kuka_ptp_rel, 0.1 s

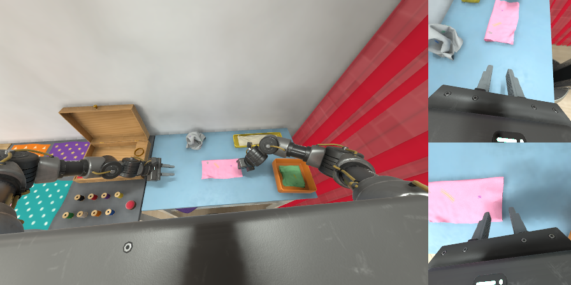R joints 40 34 -75 94 -59 -44 121, 439 -203 65, 19 9 -98, 14 -99 -6, 40. L joints 60 47 -120 93 -2 9 31, 431 197 106, 14 -71 -69, -98 1 -21, 30. Torso joints 916. Base. Head -5 57. Camera 120 -6 838, 54 -5 -84, -9 -100 0

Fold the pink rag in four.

R: PTP_REL {A1 -0.10, A2 -0.48, A3 0.82, A4 -1.21, A5 -0.72, A6 0.56, A7 2.17}
L: PTP_REL {A1 0.01, A2 -0.01, A3 0.00, A4 0.04, A5 -0.02, A6 -0.05, A7 0.01}
